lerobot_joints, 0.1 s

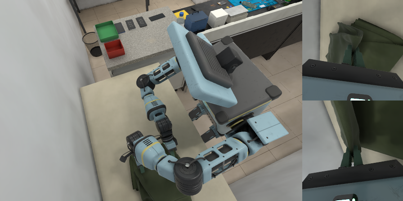R joints 84 10 -85 106 -121 47 -84, 360 186 109, 1 77 -64, -1 -64 -77, 7. L joints 124 11 -124 84 87 -91 -110, 543 177 110, 10 58 -81, 3 -81 -58, 8. Torso joints 440. Base. Camera 499 279 1041, -15 -46 -88, -93 36 -3
{"right_j1.pos": 84.3, "right_j2.pos": 10.1, "right_j3.pos": -85.0, "right_j4.pos": 106.1, "right_j5.pos": -121.4, "right_j6.pos": 47.2, "right_j7.pos": -84.4, "right_grip.pos": 7, "left_j1.pos": 124.2, "left_j2.pos": 10.6, "left_j3.pos": -124.4, "left_j4.pos": 83.8, "left_j5.pos": 87.0, "left_j6.pos": -90.9, "left_j7.pos": -109.5, "left_grip.pos": 7, "t1.pos": 439.8, "forward.pos": 0.0, "left.pos": 0.0, "turn_left.pos": 0.0}

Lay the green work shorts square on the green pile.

{"right_j1.pos": 84.1, "right_j2.pos": 12.4, "right_j3.pos": -85.1, "right_j4.pos": 108.4, "right_j5.pos": -121.5, "right_j6.pos": 47.4, "right_j7.pos": -84.4, "right_grip.pos": 6, "left_j1.pos": 123.5, "left_j2.pos": 8.7, "left_j3.pos": -123.7, "left_j4.pos": 82.3, "left_j5.pos": 87.4, "left_j6.pos": -91.6, "left_j7.pos": -109.1, "left_grip.pos": 6, "t1.pos": 439.8, "forward.pos": -0.1, "left.pos": 0.0, "turn_left.pos": 0.0}
